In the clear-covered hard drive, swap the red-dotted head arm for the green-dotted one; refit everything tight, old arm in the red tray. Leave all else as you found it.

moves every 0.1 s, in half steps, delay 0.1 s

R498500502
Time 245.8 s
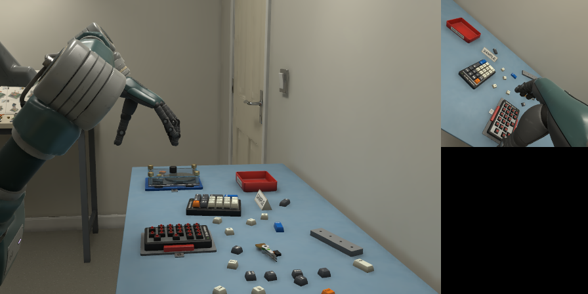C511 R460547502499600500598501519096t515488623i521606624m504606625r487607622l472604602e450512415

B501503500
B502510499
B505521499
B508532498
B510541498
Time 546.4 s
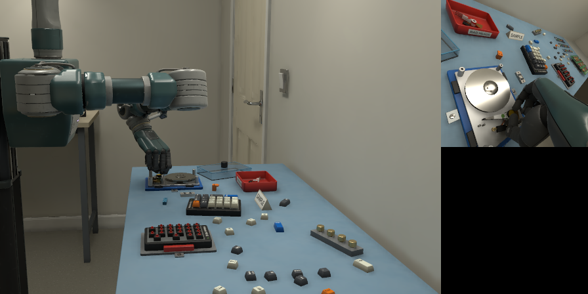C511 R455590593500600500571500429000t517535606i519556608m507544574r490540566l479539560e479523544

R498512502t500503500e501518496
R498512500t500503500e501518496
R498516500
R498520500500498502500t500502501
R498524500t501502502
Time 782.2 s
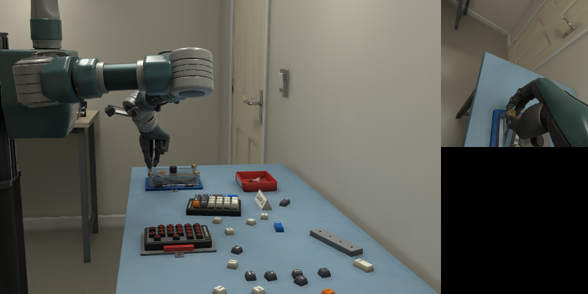C511 R447584606500600500526500597006t515536623i524558626m506557625r489543556l478542551e483511514

R496496501
hold
R496504501
R498508502
R498506502
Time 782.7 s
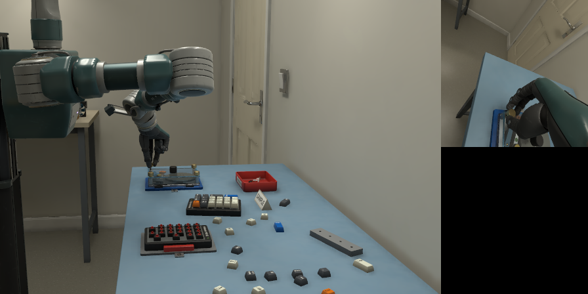C511 R447584606500600500526500597007t515536623i524558626m506557625r489543556l478542551e483511514

Ri498492497
hold
hold
R498502502500502500500
R498502502500504500500
R498502502500506500500
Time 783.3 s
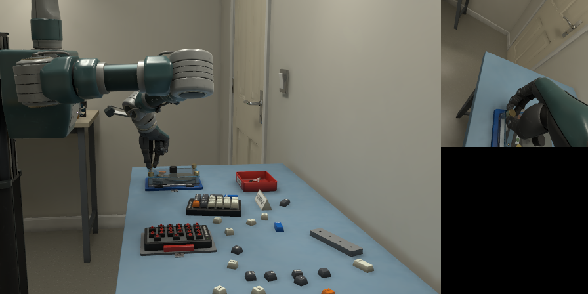C511 R447585606500600500527500596007t515536624i524558626m506557625r489543556l478542551e483512514

R497502503500508500500
R497504503500514500500
R498504502500524500500
R498504502500542500500
R498504502498560500500t502511497i499494498m500497500e499526551
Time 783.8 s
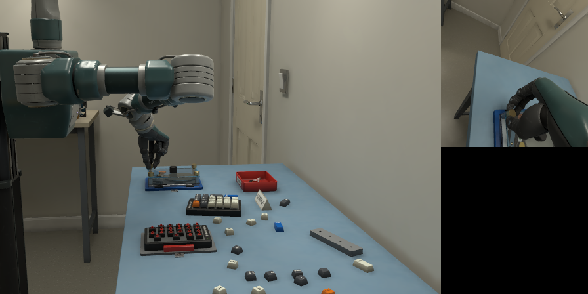C511 R447585606499600500546500589007t514535624i524558625m506556624r489543556l478542551e483516518

R498504502498580500500
R497504503498596498500
R499504504498604498500e477574599
R499504504498606498500e469596588
R500504502500606498500e469534589
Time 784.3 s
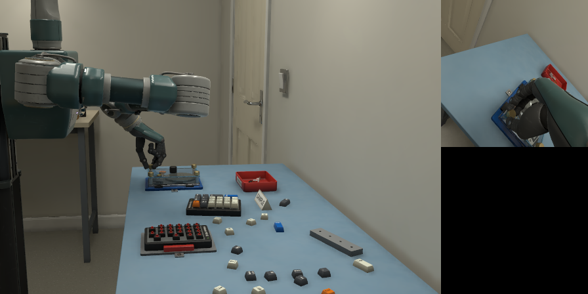C511 R447585606499600500595501533007t514535624i524557625m506556625r489543556l478542551e481526535

R500504502500606498500e475454591
R499504504498608498500e474428584
R499502504498608500500t504512496m500497498e474444566
R502502502500606500500e478466546
R502504502500606498500e483488531
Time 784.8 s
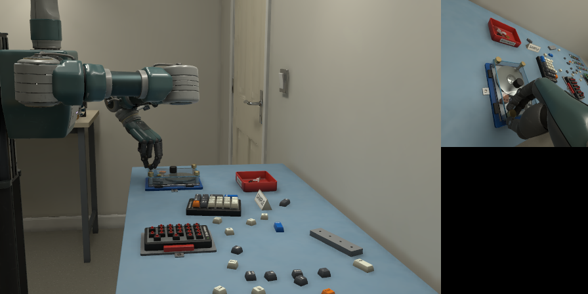C511 R446585607500600500580500440007t513535624i524557625m506557625r489543556l478542551e474521557

R502502502500606498500e490508516
R502502502500606500500
R502502502502606500500t505510497m500495498
R502502502502606500500
R502502500500606500500
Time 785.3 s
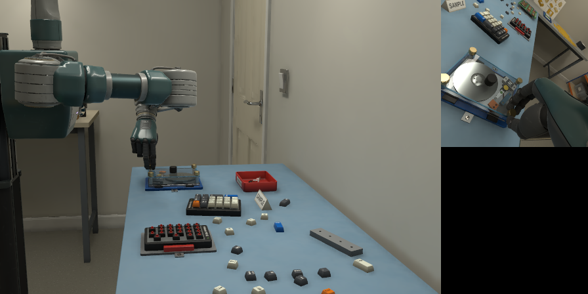C511 R446585607500600500485500401007t514536623i524558626m506558625r489543556l478542551e473525558

R502504500500608500500
R500504500502608498500
R500502500502606498500
R500504500502606500500i498492497
R500504500502606500500
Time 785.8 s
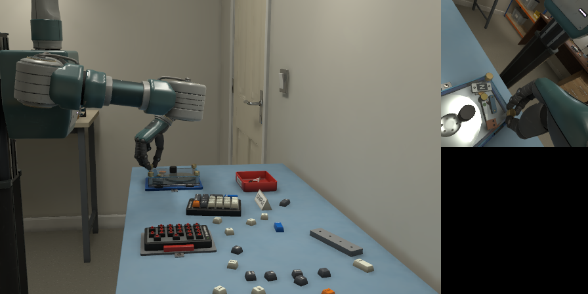C511 R447585607501600500414500448007t516536624i524559626m506557625r489543556l478542551e478530546

R498502500502606500500
R498502500502606500500
R498502500502596500500
R498502500502584500500
R496502499502562500500
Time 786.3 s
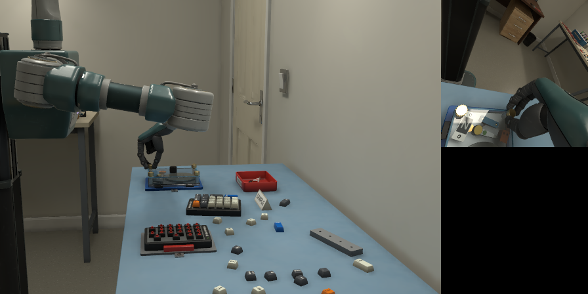C511 R447585607500600500410500544007t516535624i524558625m506556625r489543556l478542551e482532519

R496502501502542500500
R496502501500522500500
hold
Rt502511496m500498499
hold
Rt501509498i499495499
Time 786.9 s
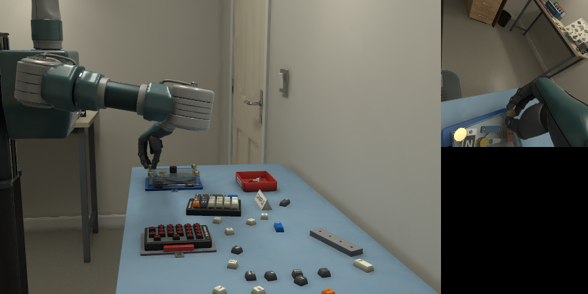C511 R447585606500600500420500560007t515535624i524558625m506556625r489543556l478542551e482530514

R496502501500498500500t501503500i500498500m500499500
R496502501500494500500t500499500i500501500m500501500
R496500501500490500500i500502500
R496500501500482500500t500498500i500503500m500503500
R498500502500464500500t501498500i500503500m500503500
R500500502498442500500t501497500i500504500m500504500
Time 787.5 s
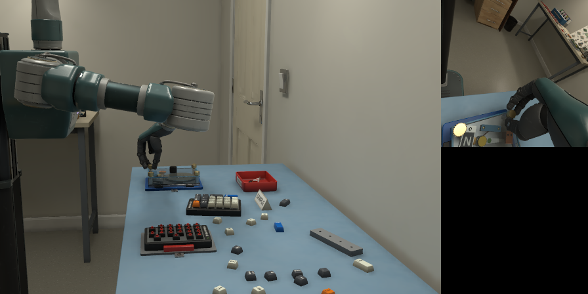C511 R447585606500600500414500551012t515532624i524560625m506558625r489543556l478542551e482531516

R499500504498420500500
R499498504500406500500t500499500i500503500m500504500r500500503l500499503
R499498504500400500500t499499500m500503500r500499504
R499500504498398500500r500498507l501498506
R498500502498398500500m500502501
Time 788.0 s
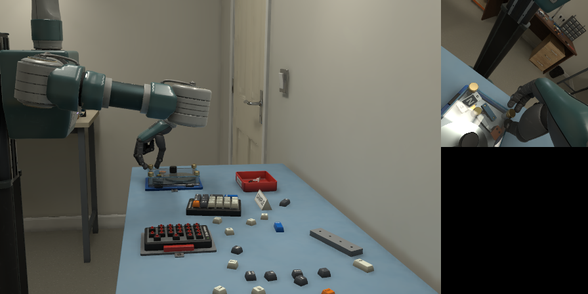C511 R447585607499600500407500464020t515529624i524564625m506564625r490541560l478540554e479531539

R498500502498398498500r500500504l500500503
R498500502498398498500r500500502l500500502
R498500500498398500500r500500502
R498500500498398500500l501499502
R498498500500398500500l501500501
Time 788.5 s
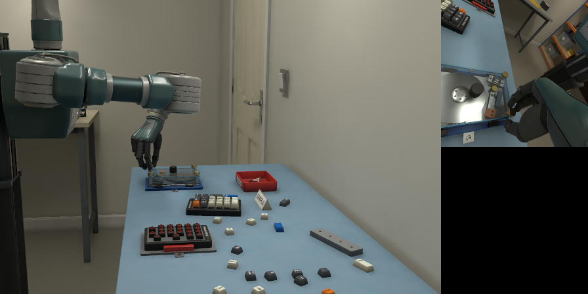C511 R446585607500600500476500403020t515529624i524564625m506565626r490541565l478539558e473525557

R498498500500398500500r500499501l501500501
R498500498500400500500
R498500498498400500500
R497500497498398500500
R497500497500398500500
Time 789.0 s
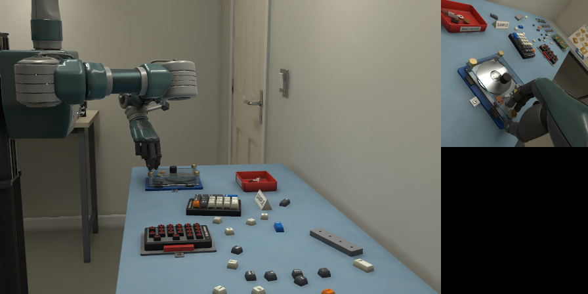C511 R446585607500600500565500424020t515529624i524564625m506565626r490540566l479539559e472516561

R498500498500400502500
R498500498498400502500
R497498497500398502500
R497498497500398500500
R498498498500400500500
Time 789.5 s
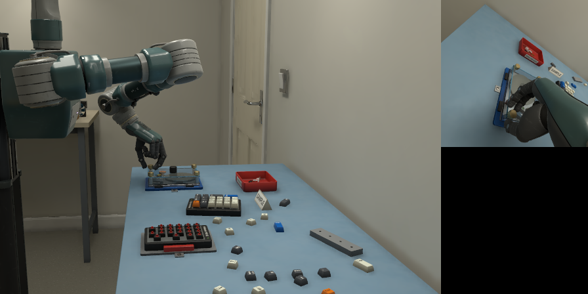C511 R446585607500600500600500500020t515529624i524564625m506565626r490540566l479539559e474507554

R498500500500400500500
R498500500500398502500e551614353
R498500500500398502500e546698324
R508506493500400500500
R503504497502416498500
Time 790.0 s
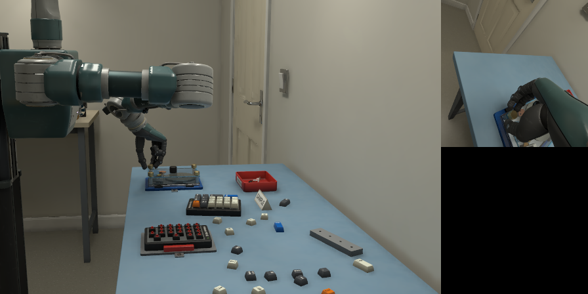C511 R447586606500600499552501586020t515529624i524564625m506565625r490540566l479539559e483522519

R497500503502440500500
R497502505502468502500
R502500502
hold
hold
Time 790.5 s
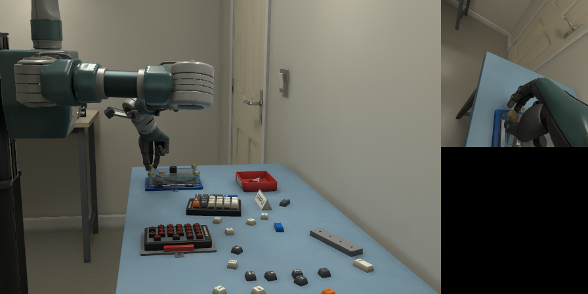C511 R447586607500600500525500597020t515529624i524564625m506565626r490540566l479539559e483518512

hold
hold
R498500502498502500500t500504500i500495500m500495500
R498500502498504500500
R498500502500506500500t500504500i500495500m500494500
R498502500500508500500t500504500i500494500m500500499
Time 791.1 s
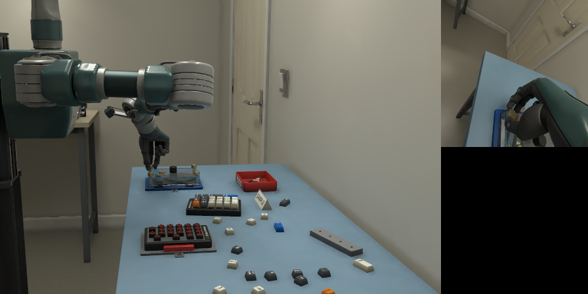C511 R447586607500600500527500596015t515532624i524560625m506563626r490540566l479539559e483518513

R498502500500514500500t500499500i500495500
R498502500500524500500i500494500
R498500502498542500500t500502499i499499499m500495498
R498500500498560498500t501508498i498497498m500492498r500501499l500500499
R498502500498582498500t501512497i498496498m500490497r500500497l500500497
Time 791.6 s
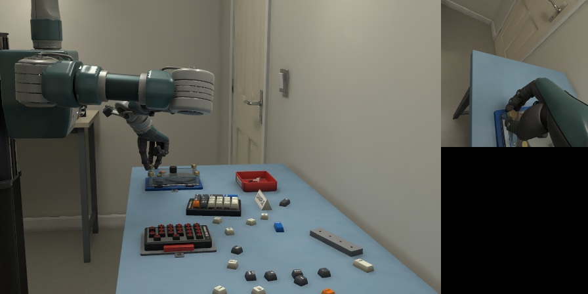C511 R447586607499600500551500586014t515532624i524556626m507566627r490540566l479539559e483522516

R500502498498598498500t501512497m499488496l501500497
R503504497498606500500r500500497
R504504493498608500500t501509497i500498499r500500497l501501498
R505504487496606499500l500500498e475498591
R504504480494586499500r500500497l500500498e482452576
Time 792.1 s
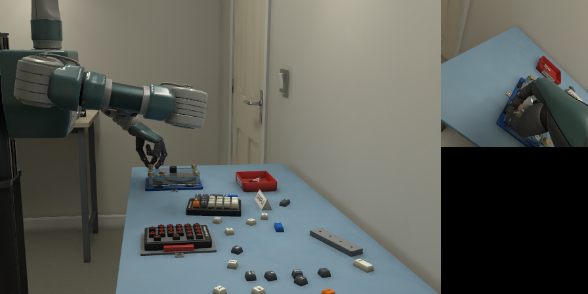C511 R446585610499600502599501515003t516542622i523552624m511568628r490540562l479540556e479534540

R497498493500496500500r500501497l500500498e501506496 B500500500
Rl500501498e507534467
Rr500501497l500501498
Rr500501498l500501498
Rr500501498
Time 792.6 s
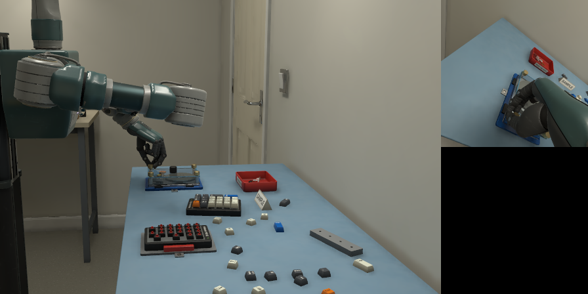C511 R446585609499600504600501507000t518542622i523553624m507560625r490541558l478541553e478533544

hold
R495500495498498500500t499500500i499500500m499496498r500500501
R496500491494496499500t499494502i500506501m499500499l501499504
R497498487492492498500t498488503i501511502m500503500r500499506l501497505
R497498485496486499500t497487503i501511501m500504500l501498506
